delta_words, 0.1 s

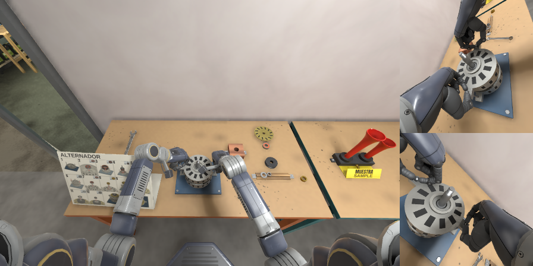R 77 694 368, 0 100 0, -19 0 98, 1, tips 18 35 106, 19 57 108, 6 45 63, -10 42 56, -22 42 51. L -88 694 370, 0 100 0, -82 0 -58, 1, tips 18 -34 106, 19 -55 108, 6 -44 63, -10 -42 56, -22 -41 52. Base. Head 0 50. Camera 811, 0 77 64, 100 0 0

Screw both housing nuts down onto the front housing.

R left 2 down 1 tipaway 0 close 1t501508496i501490494m500500500r500500500l500500500 L left 2 down 1 away 2 tipaway 0 close 1t500492495i501509495m500499499r500498499l500499499 B500500500
